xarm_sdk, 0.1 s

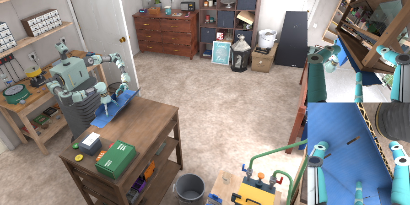R 499 -72 853, 2 0 -100, -52 85 -1, 142, tips 0 -83 146, 71 41 147, -71 41 146. L 391 229 779, 45 -88 -17, 31 33 -89, 93, tips 0 54 147, 47 -27 147, -47 -27 147. Base. Camera 1804 -1106 2053, -49 63 -60, 84 53 -13
right.set_servo_cartesian([499.3, -72.1, 853.2, -179.3, 1.2, -148.4])
right.set_gripper_position(850)
right.move_thumb(0.0, -82.8, 146.3)
right.move_index(71.4, 40.8, 146.6)
right.move_middle(-71.1, 41.0, 146.1)
left.set_servo_cartesian([391.4, 229.0, 778.8, -100.9, 24.8, -157.8])
left.set_gripper_position(554)
left.move_thumb(0.0, 54.2, 146.9)
left.move_index(47.3, -27.4, 146.6)
left.move_middle(-47.1, -26.6, 146.9)
base.move(0.0, 0.0, 0.0)

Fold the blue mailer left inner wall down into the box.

right.set_servo_cartesian([497.6, -71.8, 845.6, -180.1, 0.1, -148.4])
right.set_gripper_position(802)
right.move_thumb(0.0, -77.6, 148.1)
right.move_index(68.7, 39.9, 147.8)
right.move_middle(-66.5, 41.2, 147.9)
left.set_servo_cartesian([415.1, 228.7, 780.7, -101.4, 24.8, -158.2])
left.set_gripper_position(557)
left.move_index(47.6, -27.1, 146.9)
left.move_middle(-47.1, -26.7, 146.9)
